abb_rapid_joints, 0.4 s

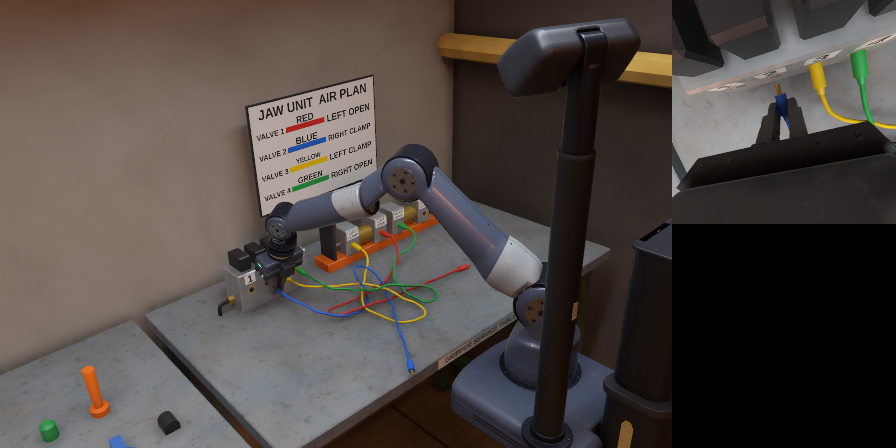R joints -27 54 57 -11 53 32, 652 265 66, 33 0 -94, 1 -100 0, 14. Torso joints 480. Base. Camera -505 933 868, 72 -54 -43, -63 -78 -7
MoveAbsJ [-27.1,53.9,56.7,-10.9,52.6,31.9], vmax, fine, tool0;
g_MoveTo 13.7;
Set_torso [480.0];
Set_base [0.0,0.0,0.0];

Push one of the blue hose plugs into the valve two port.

MoveAbsJ [-26.5,55.5,53.7,-10.6,53.8,31.0], vmax, fine, tool0;
g_MoveTo 0.0;
Set_base [-0.1,0.1,0.0];
